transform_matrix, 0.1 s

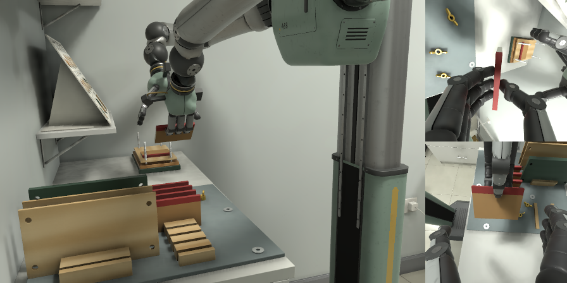R 453 -152 1087, -3 64 -77, 99 13 7, 126, tips 0 -84 140, 23 82 142, 0 82 142, -23 82 142. L 452 -69 1075, 1 -68 -73, 2 -73 68, 3, tips 0 12 144, 23 -9 146, 0 -9 147, -23 -8 146. Base. Camera 640 908 1236, -28 -94 -21, -96 29 -3
right matrix: -0.142 0.989 -0.029 0.453 0.759 0.128 0.639 -0.152 0.636 0.069 -0.769 1.087; gripper: 0.126; thumb: 0.000 -0.084 0.140; index: 0.023 0.082 0.142; middle: 0.000 0.082 0.142; ring: -0.023 0.082 0.142
left matrix: 1.000 0.018 0.005 0.452 0.017 -0.734 -0.679 -0.069 -0.008 0.679 -0.734 1.075; gripper: 0.003; thumb: 0.000 0.012 0.144; index: 0.023 -0.009 0.146; middle: 0.000 -0.009 0.147; ring: -0.023 -0.008 0.146
base: 0.000 0.000 0.000

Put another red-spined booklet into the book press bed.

right matrix: -0.032 0.999 -0.022 0.453 0.745 0.039 0.666 -0.143 0.666 0.005 -0.746 1.089; thumb: 0.000 -0.085 0.140
left matrix: 1.000 0.018 0.004 0.450 0.016 -0.705 -0.709 -0.079 -0.009 0.709 -0.705 1.075; gripper: 0.000; thumb: 0.000 -0.013 0.131; index: 0.023 0.003 0.140; middle: 0.000 0.006 0.141; ring: -0.023 0.005 0.140
